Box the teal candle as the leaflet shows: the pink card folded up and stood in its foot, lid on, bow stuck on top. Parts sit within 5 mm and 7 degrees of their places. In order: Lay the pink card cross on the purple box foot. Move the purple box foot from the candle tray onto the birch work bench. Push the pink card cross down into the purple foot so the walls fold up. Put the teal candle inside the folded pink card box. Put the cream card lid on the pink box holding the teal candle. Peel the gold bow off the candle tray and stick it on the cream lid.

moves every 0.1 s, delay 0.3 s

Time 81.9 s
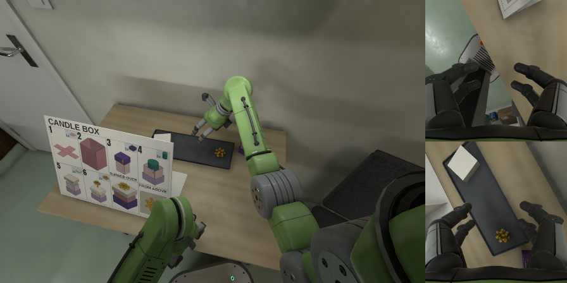C553 R491656378457590513562518577084t518450647i518550647m482550646r482450647e535613296 L478669280500600500564500577058t518537637i518463637m482464637r482536637e437624217

R464506501508484510500
R464505501508484510500
R463505501508484509500
R463506501507484509500
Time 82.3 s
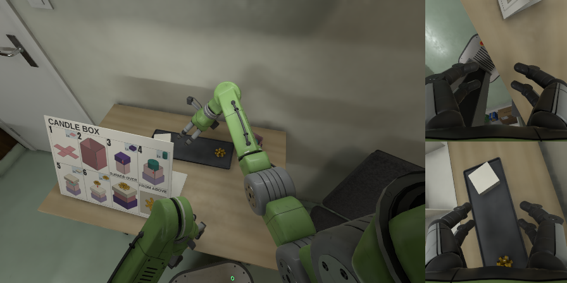C553 R477658379446583511543516589084t518450647i518550647m482550647r482450647e531615299 L478669280500600500564500577058t518537637i518463637m482464637r482536637e437624217

R463506501507484509500
R464506501507485509500
R469504501507487508500
R475503501506489507500
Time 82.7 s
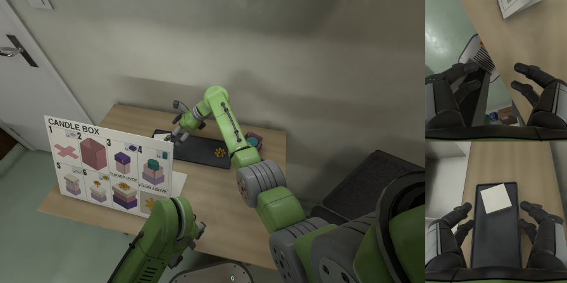C553 R461660379434575505519510598084t518450647i518550647m482550647r482450647e527615304 L478669280500600500564500577058t518537637i518463637m482464637r482536637e437624217

R485501500504493505500
R494500499
R499500499
R500500499500499500500
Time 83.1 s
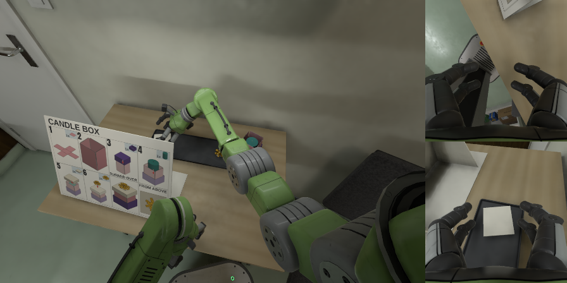C553 R446663380425566496496501600084t518450647i518550647m482550647r482450647e522612311 L478669280500600500564500577058t518537637i518463637m482464637r482536637e438624217

hold
R500499499500500500500
hold
hold
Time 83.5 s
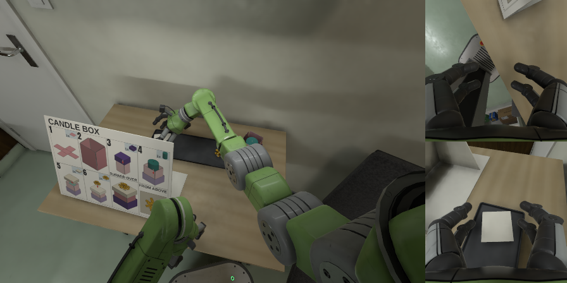C553 R444663380424564495493500600084t518450647i518550647m482550647r482450647e521611312 L478669280500600500564500577058t518537637i518463637m482464637r482536637e437624217

R501499499
hold
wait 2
R501505499
R501510499t500502500i500498500m500498500r500502500
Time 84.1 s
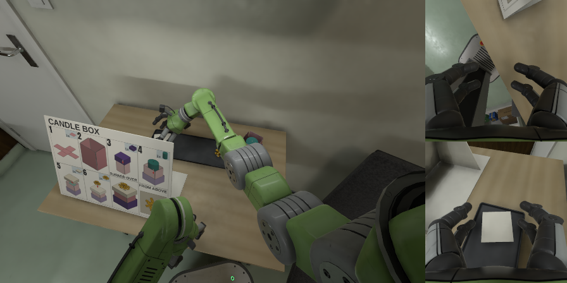C553 R444663380424564495493500600084t518450647i518550647m482550647r482450647e521611312 L478669280500600500564500577058t518537637i518463637m482464637r482536637e438624217

R501514500t500505500i500495500m500495500r500505500
R501513501t500502500i500498500m500498500r500502500
R501513499t500503500i500497500m500496500r500504500
R501511499501500500500t500499500i500501500m500501500r500499500
R501507498
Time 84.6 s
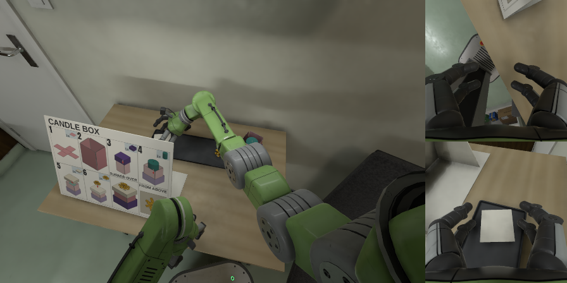C553 R444667380424564495493500600081t518452647i518548647m482548646r482452647e520611313 L478669280500600500564500577058t518537637i518463637m482464637r482536637e438624217

hold
hold
Rt500502500i500498500m500497500r500503500
Rt500505500i500495500m500495500r500505500
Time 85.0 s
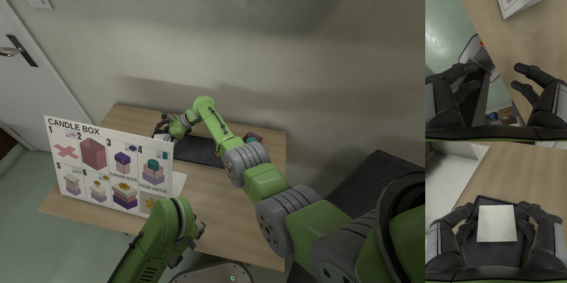C553 R444672380424564495493500600078t518453647i518547647m482547647r482453647e520611314 L478669280500600500564500577058t518537637i518463637m482464637r482536637e438624217

Rm500495500r500505500
Rt500504500i500495500m500495500r500505500
hold
Rt500508499i500487499m500486499r500514499
Rt500515497i500478496m500477496r500523496
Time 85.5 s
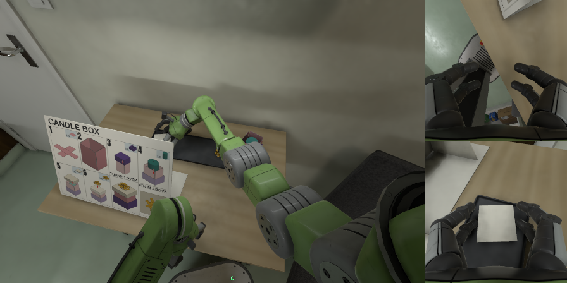C553 R444672380424564495493499600073t518456647i518545647m482544646r482456647e520612314 L478669280500600500564500577058t518537637i518463637m482464637r482536637e438624217

Rt500514498m500477496r500523496
Rt500494501i500509501m500499500r500501500
Rt500489502
hold
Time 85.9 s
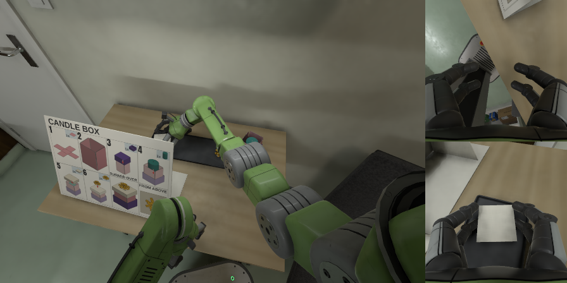C553 R444672380424564495493499600051t518465646i518532646m482541646r482459647e520612314 L478669280500600500564500577058t518537637i518463637m482464637r482536637e438624217

Ri500506500
Rm500497500
R501498499r500503500
R501491499
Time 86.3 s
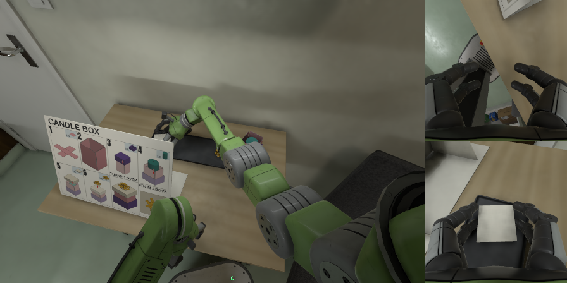C553 R444672380424564495493499600062t518461647i518539647m482542647r482458647e520612314 L478669280500600500564500577058t518537637i518463637m482464637r482536637e438624217

R503484499m500496500
R512480498500502500500r500504500
R524481496500505500500
R538484493500507500500m500495500e523521474
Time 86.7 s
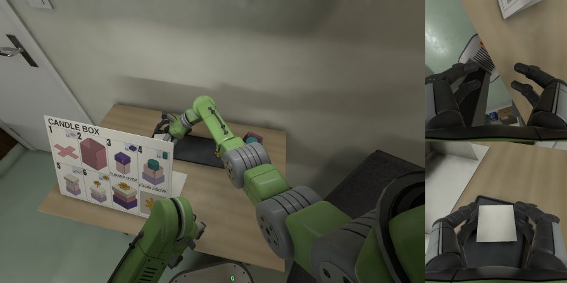C553 R445671380424564495493499600064t518460647i518540646m482542647r482458647e520612313 L478669280500600500564500577058t518537637i518463637m482464637r482536637e438624217

R547487491500509501500r500505500
R552489491499510501500
R554489491499511501500m500495500
R555489491499511500500r500506500
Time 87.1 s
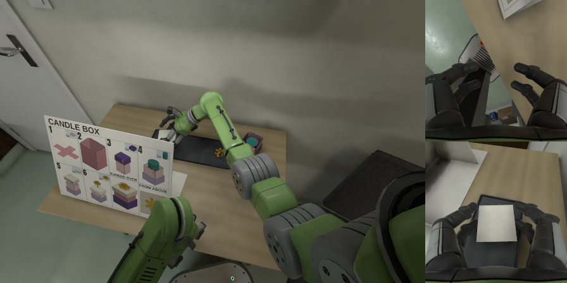C553 R453663379424565500499499600064t518460647i518540646m482542647r482458647e526616306 L478669280500600500564500577058t518537637i518463637m482464637r482536637e438624217

R555489491500510500500m500494500
R554488491500510500500
R555488491499511500500r500506499
R554489491499511500500
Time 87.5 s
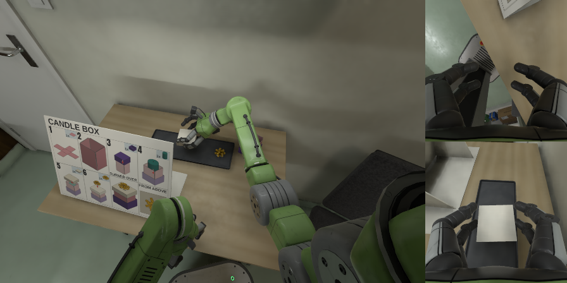C553 R475659376424564512515499599064t518460647i518540646m482542647r482458647e537623293 L478669280500600500564500577058t518537637i518463637m482464637r482536637e437624217

R554489491500511500500m500493499
R555489491500510500500r500507499
R555488491500510500500
R555488492500511500500
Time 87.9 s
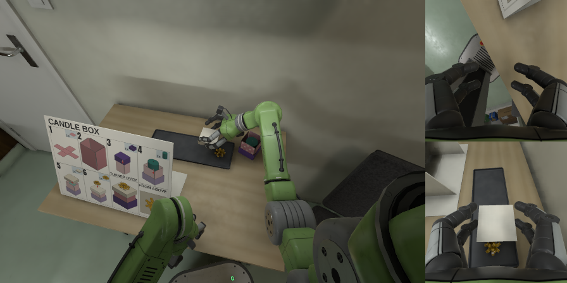C553 R497654373427564523530500595064t518460647i518540646m482542647r482459647e544625282 L478669281500600500564500577058t518537637i518463637m482464637r482536637e437624218

R554488492499511500500e509500488
R553489492499511500500m500492500e508500491
R550490492500510500500e508499493
R542496493500508499500r500508500
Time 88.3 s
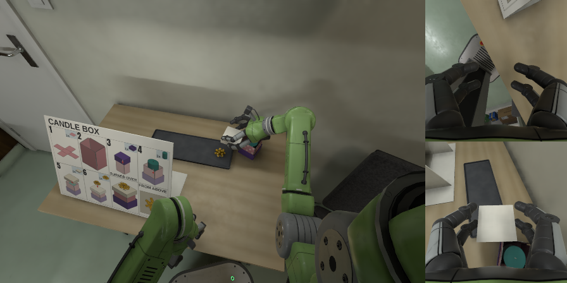C553 R520649370431564535544499590064t518460647i518540646m482542647r482459646e548625274 L478669281500600500564500577058t518537637i518463637m482464637r482536637e437624218

R533504494500507499500m500492499
R519511496
R507514498
R501511500m500492499r500509500
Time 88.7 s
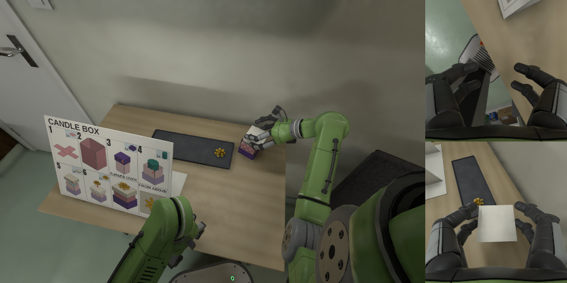C553 R540646367437564544556499583064t518460647i518540646m482542647r482459646e551625271 L478669281500600500564500577058t518537637i518463637m482464637r482536637e437624218

R500506500
Rm500491499
hold
Rr500510499
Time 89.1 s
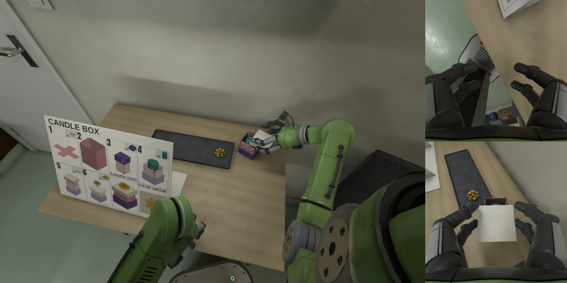C553 R545650366438564546559499581064t518460647i518540646m482541647r482458647e551626269 L478669281500600500564500577058t518537637i518463637m482464637r482536637e437624218

hold
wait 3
R494500503r500511498
R488500508m500490499
R483500512
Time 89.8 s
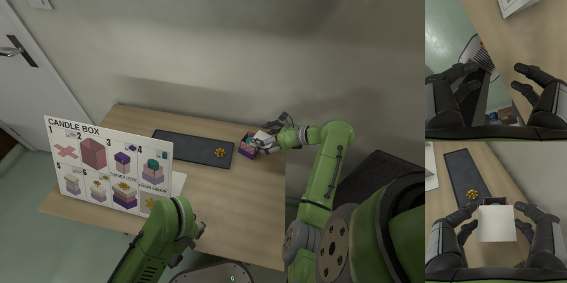C553 R545651366439564546559499581064t518460647i518540646m482541646r482458647e551627269 L478669281500600500564500577058t518537637i518463637m482464637r482536637e437624218

R483501512500500501500
R486501509
R491502506500500500500
R496504502
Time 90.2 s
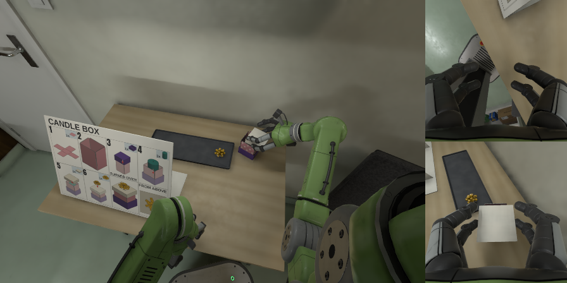C553 R540651370438564546559499581064t518460647i518540646m482542646r482459646e551627271 L478669281500600500564500577058t518537637i518463637m482464637r482536637e437624218

R499505500m500489499r500511499
R500505499
R500506499
R499507499m500488499
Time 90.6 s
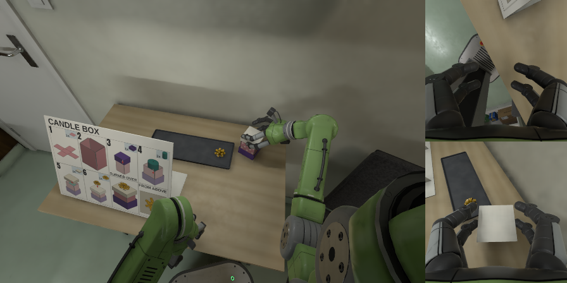C553 R537653372438564545559500581064t518460647i518540646m482542646r482459646e551627273 L478669281500600500564500577058t518537637i518463637m482464637r482536637e437624218

R499508499
R500508499
R500507499
hold
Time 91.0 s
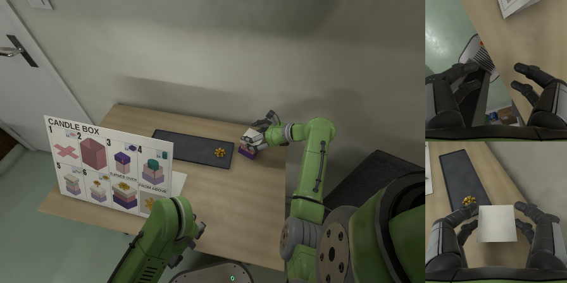C553 R537656372438564545559500581064t518460647i518540646m482541646r482459646e551628272 L478669281500600500564500577058t518537637i518463637m482464637r482536637e437624218

R500500499t500497500i500503500m500491500r500509500
Rt500491500i500509500m500497501r500502501
Rt500490500i500510500m500500501r500499501
Rm500502501r500498501
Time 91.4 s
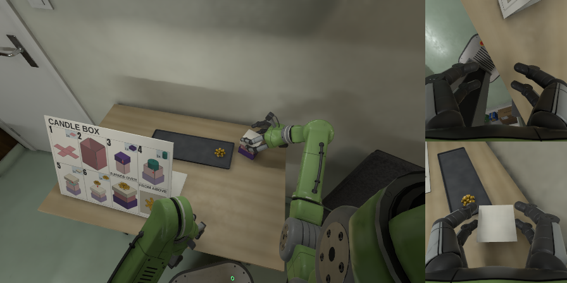C553 R537658373438564546559500581065t518460647i518540646m482541646r482459646e551629272 L478669281500600500564500577058t518537637i518463637m482464637r482536637e437624218

Rm500503500r500497500
Rm500504500r500496500
Rm500506499r500494499
Rm500506499
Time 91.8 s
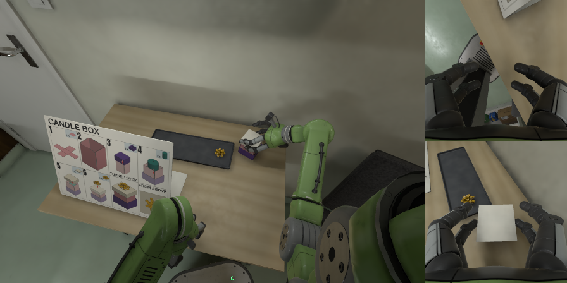C553 R537658372438564545559500581083t518450647i518549647m482543647r482457647e551628272 L478669281500600500564500577058t518537637i518463637m482464637r482536637e437624218

Rr500496499
Rr500498500
hold
hold
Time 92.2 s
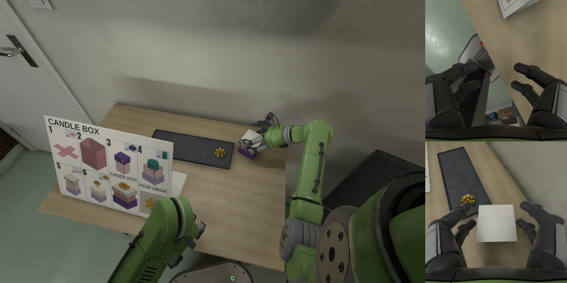C553 R537658372438564545559500581085t518449647i518550646m482548647r482452647e551628272 L478669281500600500564500577058t518537637i518463637m482464637r482536637e437624218

hold
R500491499
R499482499
R499471499
R497467499
R487474497499502499500
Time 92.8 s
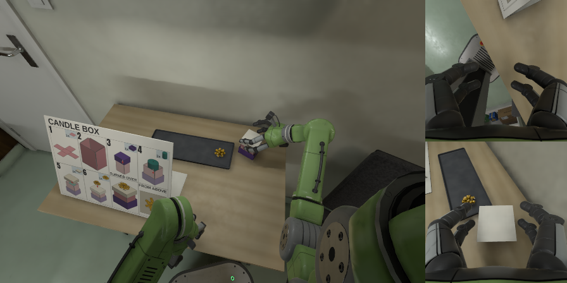C553 R537656372438564546559500581085t518449647i518550646m482550646r482450647e551628272 L478669281500600500564500577058t518537637i518463637m482464637r482536637e437624218

R475488495498504498500
R464505494497507497500
R457516493496508496500
R453523492496508496500
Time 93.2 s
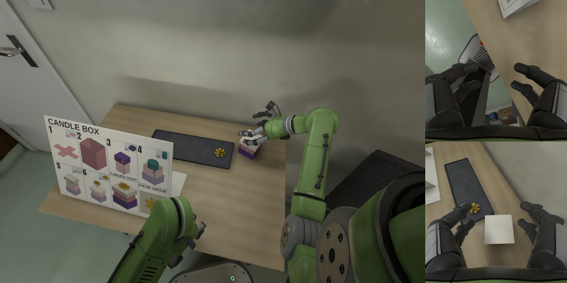C553 R533645372440565546561500579085t518449647i518550646m482550646r482450647e550625272 L478669281500600500564500577058t518537637i518463637m482464637r482536637e437624218

R455524493497508496500t500504500i500497500m500497500r500503500
R461524493497507497500t500509500i500491500m500491500r500508500
R468522494498506497500t500512500i500488500m500488500r500512500
R481520496499504498500t500502500i500495500m500495500r500505500
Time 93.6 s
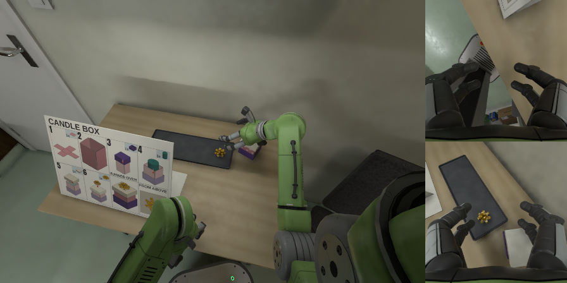C553 R519651370448570548568501573085t518449647i518550646m482550646r482450647e545627266 L478669281500600500564500577058t518537637i518463637m482464637r482536637e437624218

R492517498t500509499i500485499m500485499r500515499
R499510499t500497500i500497500m500497500r500503500
R500504499t500503500
hold
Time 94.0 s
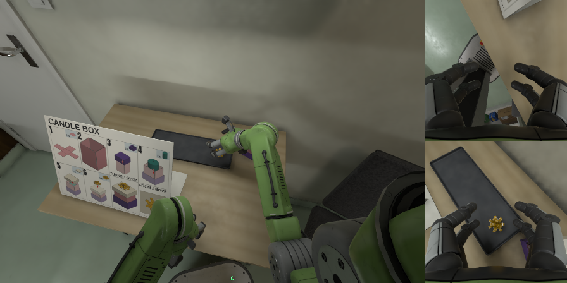C553 R505661368456574550574500567067t518458647i518541646m482541646r482459647e543629262 L478669281500600500564500577058t518537637i518463637m482464637r482536637e438624218

hold
hold
R500500500
hold
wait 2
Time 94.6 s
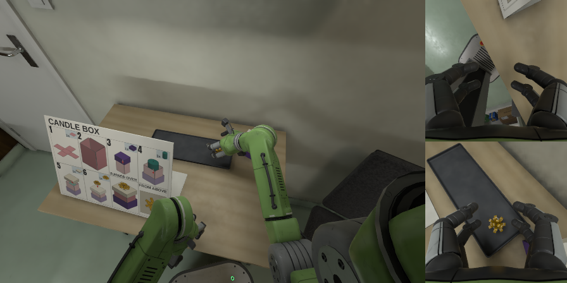C553 R505663368455574550574500567060t518462647i518537646m482538646r482462647e543630262 L478669281500600500564500577058t518537637i518463637m482464637r482536637e437624218

R500505499500499500500
R501511499500498500500t500503500i500497500m500497500r500503500
R501515499500498500500i500496500m500496500r500505500
R500515499t500510499i500485498m500485498r500515498
R500514500500499500500t500502500i500497500m500497500r500503500
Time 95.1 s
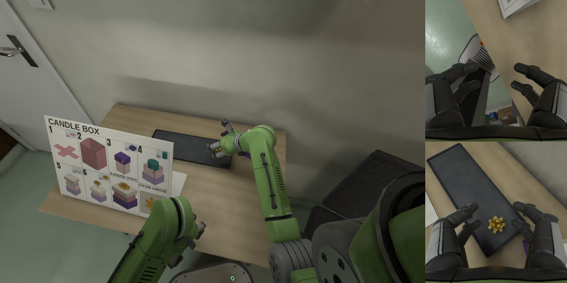C553 R505664368455574550574500567060t518462647i518537646m482538646r482462647e543630262 L478669281500600500564500577058t518537637i518463637m482464637r482536637e437624218

R500512500i500502500m500502500r500498500
R500507499m500506501
hold
hold
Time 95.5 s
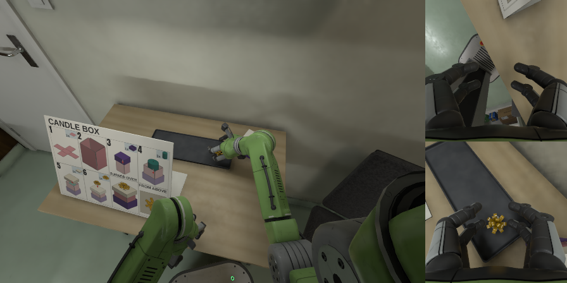C553 R505670368454574549572500569043t518469646i518528646m482528646r482472646e543631262 L478669281500600500564500577058t518537637i518463637m482464637r482536637e437624218

Rt500503500i500498500m500497500r500503500
Rt500505500i500496500m500495500r500505500
Rt500505500
Rt500505500i500496500m500495500r500505500
Rt500504500i500496500m500496500r500504500
